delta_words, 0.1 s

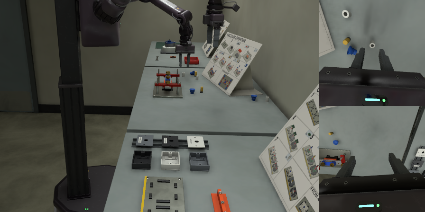R 230 235 1378, 0 100 0, 14 0 -99, 79. L 160 466 1926, 0 100 0, -100 0 -10, 34. Base. Camera 1390, 1 36 93, 100 -2 0

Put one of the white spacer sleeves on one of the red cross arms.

L left 1 down 10 B500500500
